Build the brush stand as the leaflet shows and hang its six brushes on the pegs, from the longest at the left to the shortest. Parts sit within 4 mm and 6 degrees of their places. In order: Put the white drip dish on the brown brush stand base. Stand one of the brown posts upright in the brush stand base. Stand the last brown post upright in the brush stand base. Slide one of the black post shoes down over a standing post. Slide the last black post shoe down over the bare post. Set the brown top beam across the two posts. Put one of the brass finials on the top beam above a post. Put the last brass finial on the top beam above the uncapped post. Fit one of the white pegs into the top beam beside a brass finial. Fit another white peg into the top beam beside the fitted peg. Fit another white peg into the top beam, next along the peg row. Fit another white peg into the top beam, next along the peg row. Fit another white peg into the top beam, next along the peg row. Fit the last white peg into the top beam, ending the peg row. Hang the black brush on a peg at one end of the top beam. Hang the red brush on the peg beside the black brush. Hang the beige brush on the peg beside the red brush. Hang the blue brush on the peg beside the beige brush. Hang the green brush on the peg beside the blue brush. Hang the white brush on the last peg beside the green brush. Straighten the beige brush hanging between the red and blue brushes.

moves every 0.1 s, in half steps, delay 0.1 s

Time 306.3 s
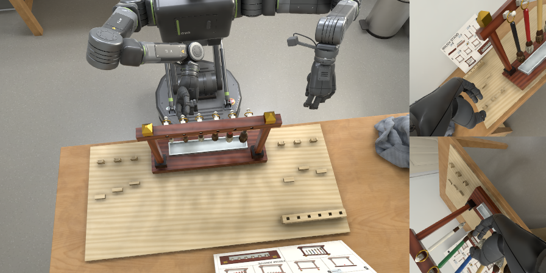C566 R482731372513474404477593471023t515528624i524566625m506566625r490540566l479539560e424684400 L581722380500600501506499600024t515473625i524434626m506434625r490460566l479461559e620704466

R535494503506496418500
R535490501508496418500e475548487
R538488500509498417500e480544489
R539484496508496418500e478550489
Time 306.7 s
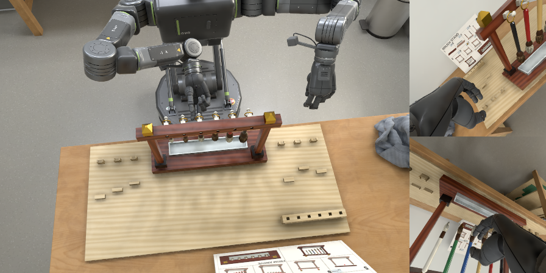C566 R489731372500474403530592476023t515528624i524566625m506566625r490540566l479539560e418694397 L581722380500600501506499600024t515473625i524434626m506434625r490460566l479461559e620704466

R539480492509496417500e480552491
R537480489511496417500e480562489
R537472485510496419500e482560492
R539470484510494419500e485564493
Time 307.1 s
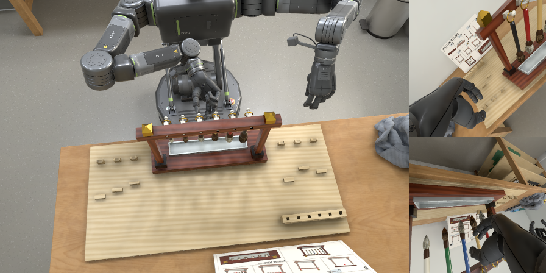C566 R496728370490484402575563482023t515528624i524566625m506566625r490540566l479539560e415704395 L581722380500600501506499600024t515473625i524434626m506434625r490460566l479461559e620704466

R535468482509492421500e484560497
R531470483509492427500
R522474484506492445500
R516480489504494461500
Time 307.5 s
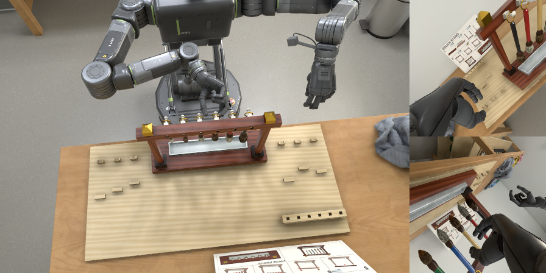C566 R504723367488497401598518488023t515528624i524566625m506566625r490540566l479539560e412715394 L581722380500600501506499600024t515473625i524434626m506434625r490460566l479461559e620704466

R508488494501496479500
hold
hold
R497498501500500500500
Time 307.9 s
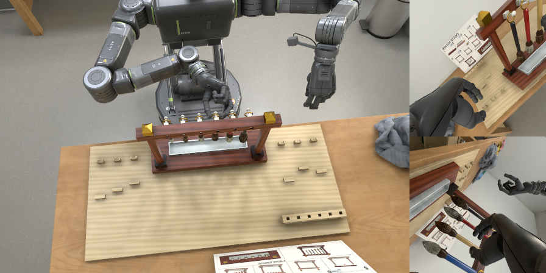C566 R506720365491500400600500491023t515528624i524566625m506566625r490540566l479539560e412720394 L581722380500600501506499600024t515473625i524434626m506434625r490460566l479461559e620704466

hold
hold
R494498485t500502500i500499500
R494498468t500506499i500496499m500497499r500500498l500500499
R492498460t500501500i500499500m500499500r500500499l501500500
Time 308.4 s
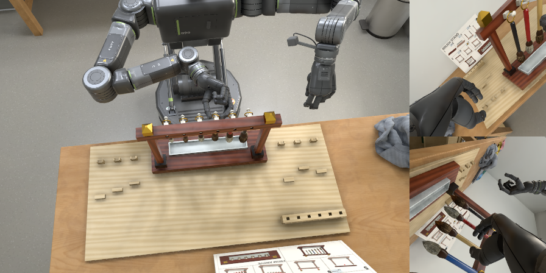C566 R506720363491501400600500491022t515529624i524565625m506566625r490540566l479539560e411720394 L582722380500600501506499600024t515473625i524434626m506434625r490460566l479461559e620704466

R495498465t500505499i500497499m500497499r500500499l500500499
R497498476t500498501i500501501m500500501r500500501l500500501
R496496486
R497496495
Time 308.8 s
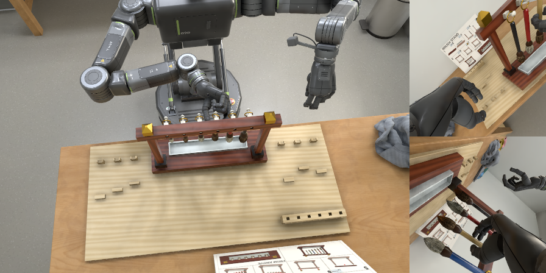C566 R505721357491501400600500491017t515531624i524563625m506564625r490540565l478539559e409721395 L581722380500600501506499600024t515473625i524434626m506434625r490460566l479461559e620704466

hold
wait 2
Rt500509499i498495499m499494498
Rt501512497i498494498
Rt501512497m499494498
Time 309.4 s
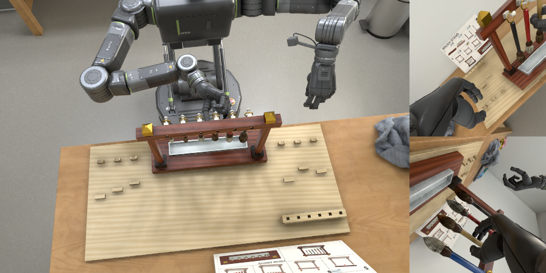C566 R505720356491501400600500491013t515533624i523562626m506561625r490540566l478539560e409721395 L581722380500600501506499600024t515473625i524434626m506434625r490460566l479461559e620704466

Rt502512496i499494498m499494497
Rt501512496
Rt501512496
Rm500495498
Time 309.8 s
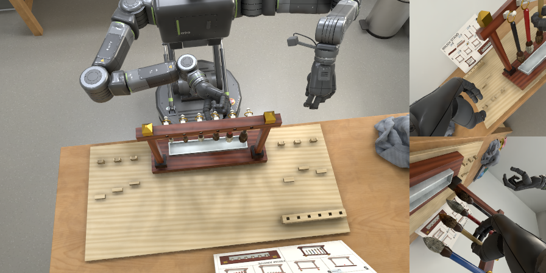C566 R505720356491501400600500491007t516538623i522560625m504560624r490540566l478539560e409721395 L581722380500600501506499600024t515473625i524434626m506434625r490460566l479461559e620704466

hold
Ri500494498
hold
hold
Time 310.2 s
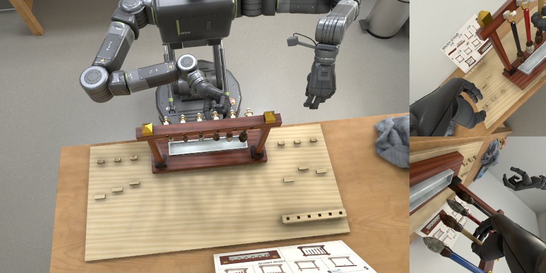C566 R505720356491501400600500491007t516538623i522560625m504560624r490540566l478539560e409721395 L581722380500600501506499600024t515473625i524434626m506434625r490460566l479461559e620704466

hold
hold
hold
hold
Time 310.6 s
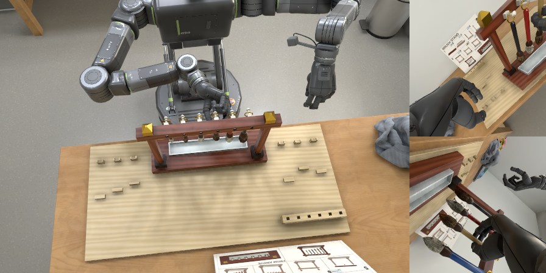C566 R505720356491501400600500491007t516538623i522560625m504560624r490540566l478539560e409721395 L581722380500600501506499600024t515473625i524434626m506434625r490460566l479461559e620704466

hold
R498496499
R497494497
R494492498499488502500
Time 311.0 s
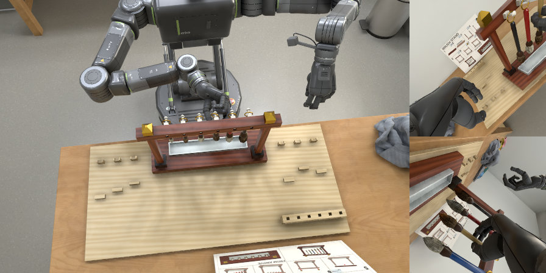C566 R505720356491501400600500491007t516538623i522560625m504560624r490540566l478539560e409721395 L581722380500600501506499600024t515473625i524434626m506434625r490460566l479461559e620704466

R494494500499476502500e453488514
R491494501501468503500 L497496503
R492496499501466503500
R492496497501464504500
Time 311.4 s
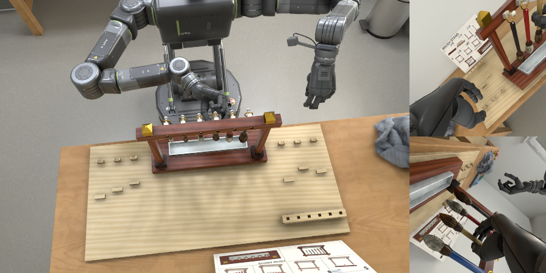C566 R505720355506501400600502506007t516538623i522560625m504560624r490540566l478539560e402719397 L581722380500600501506499600024t515473625i524434626m506434625r490460566l479461559e620704466

R492498497501464504500
R492498499501466503500
R492498499502472501500
R494500500502482501500
